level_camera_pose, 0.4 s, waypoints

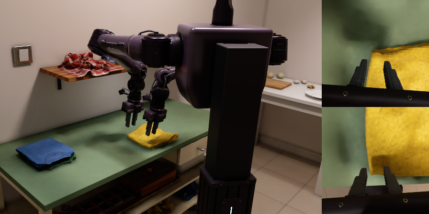R -22 628 1426, -18 98 8, 68 6 73, 31. L -127 627 1522, -12 99 2, 68 7 73, 31. Base. Camera 1492, 1 33 94, 100 -4 0
R495657607482598508568506573031 L468657630488599502568507573031 B500500500

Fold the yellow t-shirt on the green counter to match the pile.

R515654627488599507568503573035 L487654653491600503568503573036
